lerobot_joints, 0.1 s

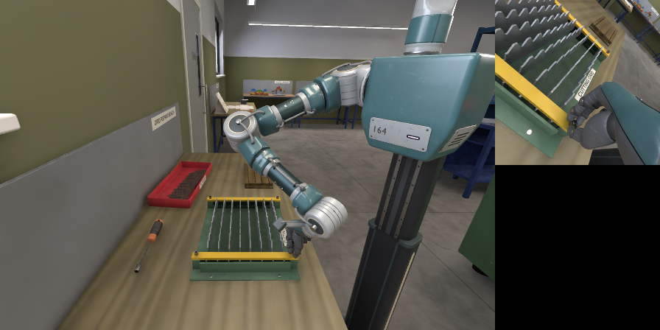R joints 67 21 -119 112 74 -98 -147, 276 -94 59, 0 -1 -100, -37 -93 1, 3, tips 15 36 124, 25 54 126, 6 54 126, -10 41 65, -21 39 60. Torso joints 877. Base. Camera 676 290 553, -48 -79 -38, -86 51 2
{"j1.pos": 67.4, "j2.pos": 21.3, "j3.pos": -119.1, "j4.pos": 112.4, "j5.pos": 74.1, "j6.pos": -98.5, "j7.pos": -146.6, "grip.pos": 3, "thumb_x.pos": 14.8, "thumb_y.pos": 35.9, "thumb_z.pos": 124.5, "index_x.pos": 24.6, "index_y.pos": 53.6, "index_z.pos": 126.0, "middle_x.pos": 6.3, "middle_y.pos": 54.3, "middle_z.pos": 126.1, "ring_x.pos": -9.5, "ring_y.pos": 40.8, "ring_z.pos": 65.4, "little_x.pos": -21.4, "little_y.pos": 39.2, "little_z.pos": 59.7, "t1.pos": 877.1, "forward.pos": 0.0, "left.pos": 0.0, "turn_left.pos": 0.0}

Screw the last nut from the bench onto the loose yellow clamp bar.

{"j1.pos": 65.0, "j2.pos": 26.6, "j3.pos": -112.6, "j4.pos": 108.7, "j5.pos": 82.4, "j6.pos": -93.9, "j7.pos": -134.6, "grip.pos": 0, "thumb_x.pos": 15.8, "thumb_y.pos": 39.9, "thumb_z.pos": 123.5, "index_x.pos": 24.1, "index_y.pos": 50.6, "index_z.pos": 125.5, "middle_x.pos": 6.3, "middle_y.pos": 50.3, "middle_z.pos": 124.1, "ring_x.pos": -9.5, "ring_y.pos": 40.8, "ring_z.pos": 64.9, "little_x.pos": -20.7, "little_y.pos": 39.1, "little_z.pos": 59.1, "t1.pos": 877.5, "forward.pos": -0.1, "left.pos": -0.1, "turn_left.pos": 0.0}
